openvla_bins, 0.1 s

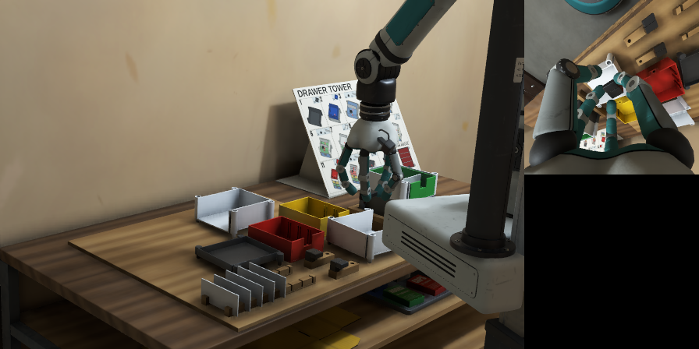R 218 30 1655, -1 95 32, -71 -23 67, 54, tips 0 -37 146, 18 -6 152, 20 28 146, -20 28 146, -18 -6 152. Base. Camera 1447, 5 -96 -28

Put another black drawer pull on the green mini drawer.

135 119 143 130 128 127 87 128 128 128 128 128 128 128 128 128 128 128 128 128 128 128 128 128 128
